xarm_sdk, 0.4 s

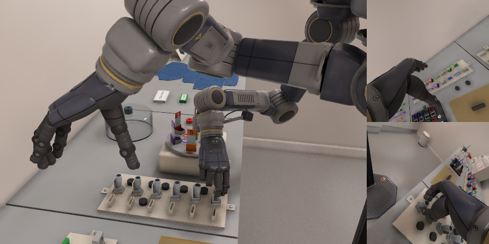R 333 -9 65, 0 0 -100, -26 96 0, 22, tips 15 28 124, 24 65 125, 6 65 125, -10 40 66, -22 39 59. L 497 343 359, 0 0 -100, -100 0 0, 96, tips 15 12 123, 21 -106 124, 4 -106 125, -13 -107 122, -28 -104 102. Base. Camera 302 710 612, 16 -88 -44, -98 -18 1
right.set_servo_cartesian([333.0, -8.9, 65.1, 179.9, -0.1, -164.7])
right.set_gripper_position(195)
right.move_thumb(15.2, 28.3, 123.9)
right.move_index(23.8, 65.4, 125.0)
right.move_middle(6.3, 65.4, 124.9)
right.move_ring(-9.8, 40.4, 65.7)
right.move_little(-21.7, 39.1, 59.1)
left.set_servo_cartesian([496.8, 343.5, 359.1, 179.9, 0.1, -90.0])
left.set_gripper_position(850)
left.move_thumb(15.1, 12.0, 123.1)
left.move_index(21.1, -105.6, 124.2)
left.move_middle(4.0, -106.2, 125.3)
left.move_ring(-12.5, -106.9, 121.5)
left.move_little(-28.1, -104.4, 102.2)
base.move(0.0, 0.0, 0.0)

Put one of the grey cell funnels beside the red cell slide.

right.set_servo_cartesian([333.7, -8.8, 63.4, 179.9, -0.1, -164.8])
right.set_gripper_position(135)
right.move_thumb(15.2, 31.3, 123.9)
right.move_index(23.8, 61.4, 125.0)
right.move_middle(6.3, 61.4, 124.9)
right.move_ring(-9.9, 40.4, 65.3)
right.move_little(-21.5, 39.1, 59.1)
left.set_servo_cartesian([497.1, 343.8, 358.8, 179.9, 0.1, -90.0])
